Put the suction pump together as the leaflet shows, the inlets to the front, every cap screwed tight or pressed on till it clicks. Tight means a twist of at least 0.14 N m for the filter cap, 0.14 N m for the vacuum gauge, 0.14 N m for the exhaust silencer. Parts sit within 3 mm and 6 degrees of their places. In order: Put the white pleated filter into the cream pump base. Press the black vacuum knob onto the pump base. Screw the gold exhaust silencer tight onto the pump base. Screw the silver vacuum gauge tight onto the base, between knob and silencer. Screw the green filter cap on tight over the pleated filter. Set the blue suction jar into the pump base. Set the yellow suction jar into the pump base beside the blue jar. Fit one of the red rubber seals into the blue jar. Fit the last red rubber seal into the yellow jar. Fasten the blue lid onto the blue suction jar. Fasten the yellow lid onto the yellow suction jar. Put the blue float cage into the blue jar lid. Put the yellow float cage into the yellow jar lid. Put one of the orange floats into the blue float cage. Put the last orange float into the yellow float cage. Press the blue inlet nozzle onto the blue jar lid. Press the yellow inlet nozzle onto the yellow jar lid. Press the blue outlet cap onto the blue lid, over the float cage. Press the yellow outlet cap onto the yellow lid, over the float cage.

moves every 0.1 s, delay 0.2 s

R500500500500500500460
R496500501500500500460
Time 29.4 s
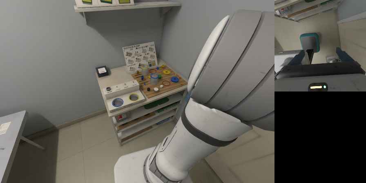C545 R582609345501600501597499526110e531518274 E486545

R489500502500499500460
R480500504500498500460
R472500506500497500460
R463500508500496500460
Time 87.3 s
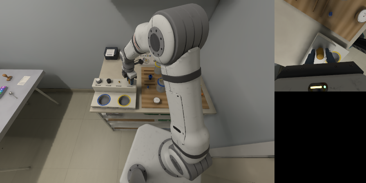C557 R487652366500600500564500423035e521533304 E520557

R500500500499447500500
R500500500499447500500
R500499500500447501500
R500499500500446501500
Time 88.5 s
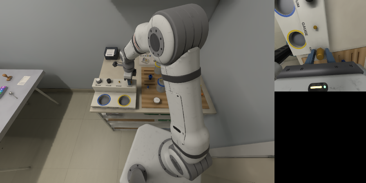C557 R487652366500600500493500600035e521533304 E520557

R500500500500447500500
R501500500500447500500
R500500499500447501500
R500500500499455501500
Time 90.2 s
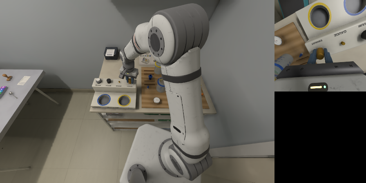C557 R488652366500600500407500537024e521533304 E520557

R500500500500554499500
R500500500500554499500
R500500500500554499500
R500500500500554500500
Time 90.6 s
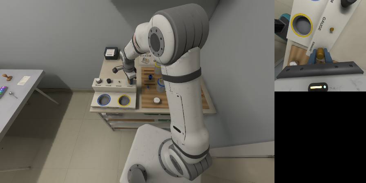C557 R488652366500600500472500596024e521533304 E520557

R500500500500554500500
R499500500500555499500
R500500500500555499500
R500500500501554500500
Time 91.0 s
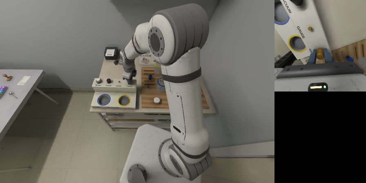C557 R488652366500600500542500591024e521533304 E520557

R500500500501554500500
R500500500500554499500
R500500500500554499500
R500500500501554499500
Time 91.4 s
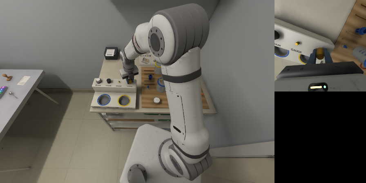C557 R487652366500600500595500531024e521533304 E520557

R500500500501554499500
R500500500500554499500
R500500500500554499500
R500500500500554499500
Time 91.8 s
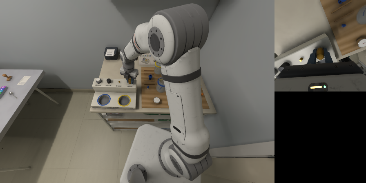C557 R487652366500600500588500452024e521533304 E520557

R500500500500554499500
R500500500500554499500
R500500500500554499500
R500500500500555500500
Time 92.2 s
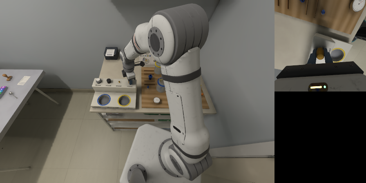C557 R487652366500600500525500403024e521533304 E520557

R500500500500553500500
R500500500500547499500
R500500500500536499500
R500500500500519500500
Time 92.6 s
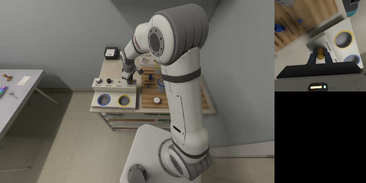C557 R487652366500600500448500415024e521533304 E520557

R500500500501506500500
hold
hold
R500500500500500500514
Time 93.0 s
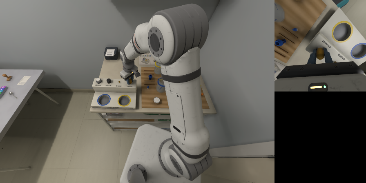C557 R487652366500600500428500430024e521533304 E520557

R500500500500500500511
hold
hold
R500500500500491500500
R500500500500471500500
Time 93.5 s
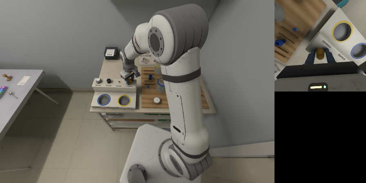C557 R487652366500600500428500430035e521533304 E520557

R500500500500454500500
R500499500500448500500
R500499500500447500500
R500500500500447501500
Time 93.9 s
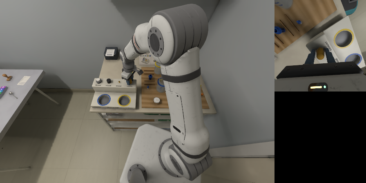C557 R487652366500600500460500408035e521533304 E520557

R500500499499447501500
R500500499499447500500
R500500500500447500500
R500500500500447500500
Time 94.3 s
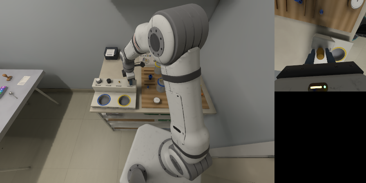C557 R487652366500600500539500408035e521533304 E520557

R500500500500447500500
R500500500499447500500
R500500500499446500500
R500500500500447501500
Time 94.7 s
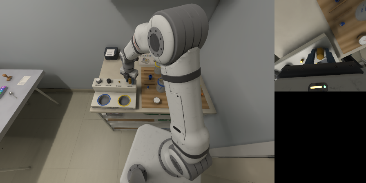C557 R487652366500600501593500464035e521533304 E520557

R500499500500447501500
R500499500499447500500
R500500500499447500500
R500500500500447500500
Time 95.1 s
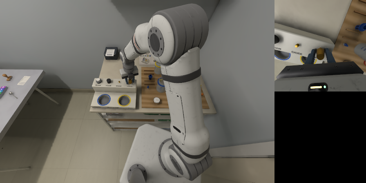C557 R487652366500600500591500542035e521533304 E520557

R500500500500447501500
R500500500500447501500
R500500500500447500500
R500499500500447500500
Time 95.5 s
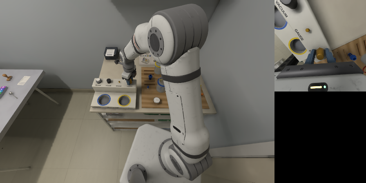C557 R487652366500600500523500597035e521533304 E520557

R500499500500447500500
R501500500500447500500
R500500499500447501500
R500500500499447501500
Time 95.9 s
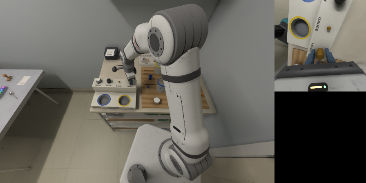C557 R487652366500600500454500589035e521533304 E520557

R500500500500455500500
R500500500500475500500
hold
hold
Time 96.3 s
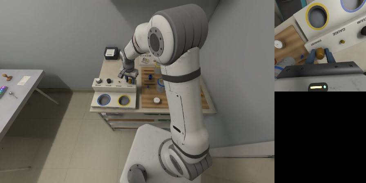C557 R487652366500600500406500533035e521533304 E520557

R500500500500501500465
hold
hold
hold
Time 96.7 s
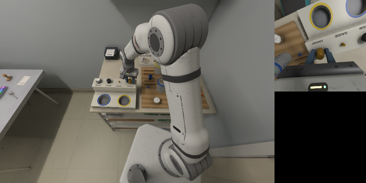C557 R487652366500600500404500527035e521533304 E520557

hold
hold
hold
hold
R500500500500508500500
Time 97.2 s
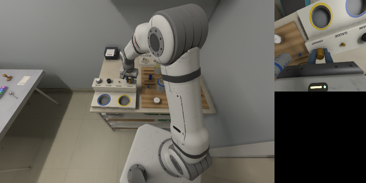C557 R487652366500600500404500527025e521533304 E520557

R500500500500529500500
R500500500500547499500
R500500500501553499500
R500500500501554499500
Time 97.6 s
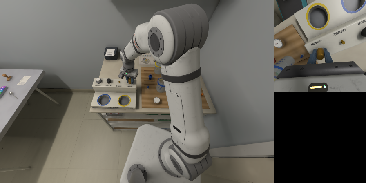C557 R487652366500600500411500545024e521533304 E520557

R500500500500554500500
R500500500500554500500
R500500500500554499500
R500500500500554499500
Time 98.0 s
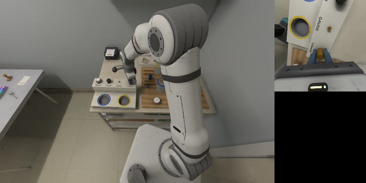C557 R487652366500600500472500596024e521533304 E520557

R500500500500554500500
R500500500501554500500
R500500500500554499500
R500500500500555499500
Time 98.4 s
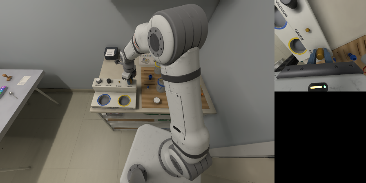C557 R487652366500600500551500586024e521533304 E520557

R500500500501555499500
R500500500501554499500
R500500500501554499500
R500500500500554499500
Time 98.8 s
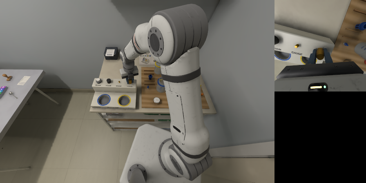C557 R487652366500600500599500511024e521533304 E520557

R500500500500554499500
R500500500500552499500
R500500500500546499500
R500500500500539499500
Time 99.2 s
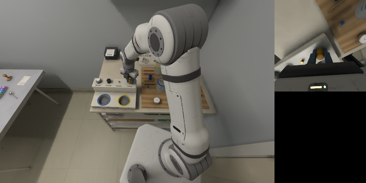C557 R487652366500600500576500435024e521533304 E520557

R500500500500531499500
R500500500500526500500
R500500500500523500500
R500500500500523500500
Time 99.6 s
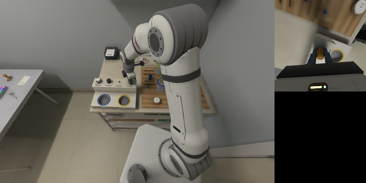C557 R488652366500600500536500407024e521533304 E520557

R500500500500523500500
R500500500500523500500
R500500500500523500500
R500500500500521500500
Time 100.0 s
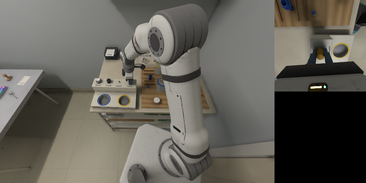C557 R488652366500600500501500400024e521533304 E520557

R500500500500515500500
R500500500500496500500
hold
hold
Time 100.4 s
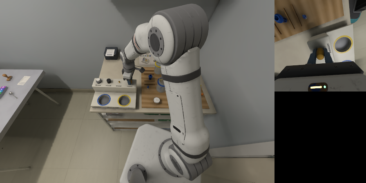C557 R488652366500600500474500403025e521533304 E520557

hold
hold
R500500500500503500500
R500500500500506500500
hold
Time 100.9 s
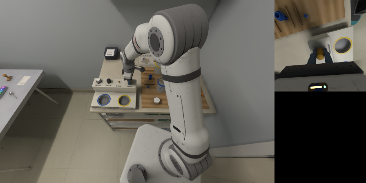C557 R488652366500600500479500402024e521533304 E520557

hold
R500500500500501500518
hold
hold
hold
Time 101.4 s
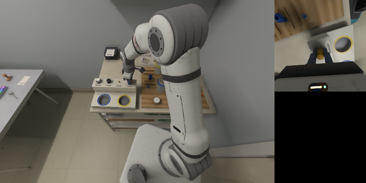C557 R488652366500600500476500403024e521533304 E520557

hold
hold
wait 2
R500493500
R500484500
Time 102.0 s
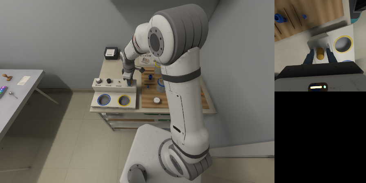C557 R488652366500600500475500403042e521533304 E520557

R501475499500498500500
R504471497500494500524
R516477492500484500500
R528487486500474500500
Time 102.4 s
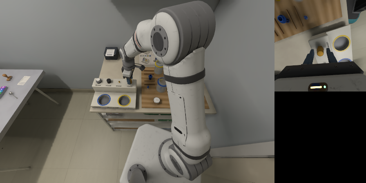C557 R488644366500600500477500403042e524529299 E520557

R534497482500469500500
R534505482500468500500
R533512482499467500500
R532517483499467500500
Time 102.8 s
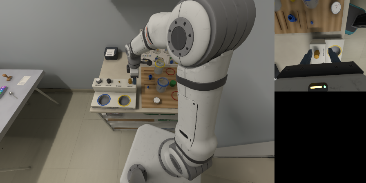C557 R500640360500600501516501401065e531524292 E520557

R530520484500468500500
R529521485500468500500
R528522485500468500500
R528523485500468500500
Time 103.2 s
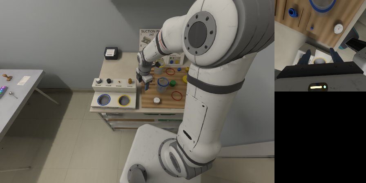C557 R512647353499600500556501417066e535523291 E520557

R529523485500468499500
R528523485500468499500
R526521485500470500500
R524519487500473500500
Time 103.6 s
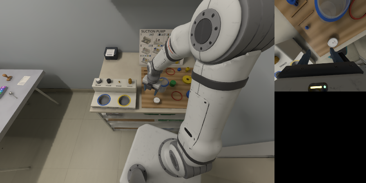C557 R526658346500600500591500459066e539524295 E520557

R518514490500480500500
R512509494500486500500
R506505497
R502501499500498499500
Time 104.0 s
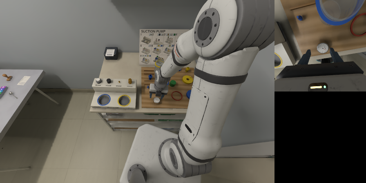C557 R535665342500600500600501491066e542525298 E520557

hold
R499500500500500500500
R500500500
hold
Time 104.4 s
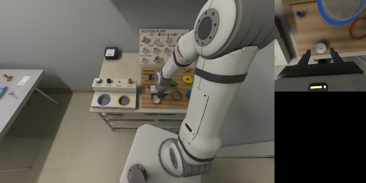C557 R537666341500600500600500497066e542525299 E520557

hold
hold
R500507500
R501514500
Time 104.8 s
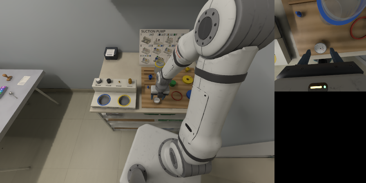C557 R537666341500600500600500497066e542525299 E520557

R501517500
R501517499500501500500
R500514499
R500511500
